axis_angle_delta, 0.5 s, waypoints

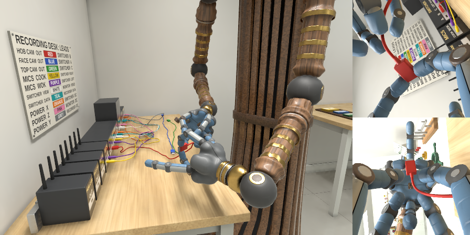R 436 0 176, 85 50 -16, -46 56 -69, 38, tips 0 -29 179, 29 0 179, 0 28 179, -29 0 179. L 510 21 166, 2 -100 7, -14 -8 -99, 16, tips 0 18 162, 116 0 177, 0 -18 161, -121 0 176. Base. Camera 918 526 436, -60 -76 -25, -78 63 -3

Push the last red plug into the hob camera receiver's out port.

right position: 0.0 0.0 0.0; rotation: 0.58 -0.73 0.35 0.1; gripper: 3.8; index: 0.0 0.0 0.0; middle: 0.0 0.0 0.0; ring: 0.0 0.0 0.0
left position: -0.1 0.0 0.0; rotation: 0.00 -0.76 -0.65 0.1; gripper: 0.1; thumb: 0.0 -0.4 -0.3; index: 0.0 0.0 0.0; middle: 0.0 0.8 -0.4; ring: 0.0 0.0 0.0
base: 0.0 0.0 0.0
